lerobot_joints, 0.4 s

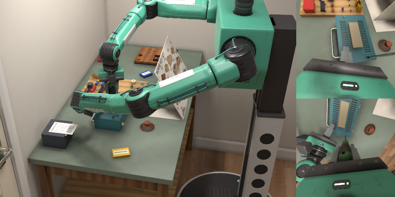R joints 91 6 -103 79 93 -78 -34, 603 64 220, 0 0 -100, -96 -28 0, 33. L joints 69 16 -93 48 129 -67 84, 677 23 81, -26 -66 -70, -93 37 0, 0. Torso joints 763. Base. Camera 278 1639 1245, 8 -83 -55, -100 -10 0
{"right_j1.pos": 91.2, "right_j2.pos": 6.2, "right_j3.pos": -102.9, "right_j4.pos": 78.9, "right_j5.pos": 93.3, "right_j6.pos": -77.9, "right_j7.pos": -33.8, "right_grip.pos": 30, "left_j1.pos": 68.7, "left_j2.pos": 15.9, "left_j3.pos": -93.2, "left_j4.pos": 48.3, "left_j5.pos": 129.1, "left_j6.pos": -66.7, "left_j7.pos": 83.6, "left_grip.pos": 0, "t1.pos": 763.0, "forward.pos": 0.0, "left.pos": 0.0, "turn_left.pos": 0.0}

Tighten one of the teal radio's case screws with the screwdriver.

{"right_j1.pos": 91.6, "right_j2.pos": 5.9, "right_j3.pos": -104.1, "right_j4.pos": 77.9, "right_j5.pos": 94.3, "right_j6.pos": -76.9, "right_j7.pos": 21.2, "right_grip.pos": 21, "left_j1.pos": 68.3, "left_j2.pos": 15.5, "left_j3.pos": -93.6, "left_j4.pos": 47.6, "left_j5.pos": 128.7, "left_j6.pos": -66.4, "left_j7.pos": 83.6, "left_grip.pos": 0, "t1.pos": 761.7, "forward.pos": 0.0, "left.pos": 0.0, "turn_left.pos": 0.0}
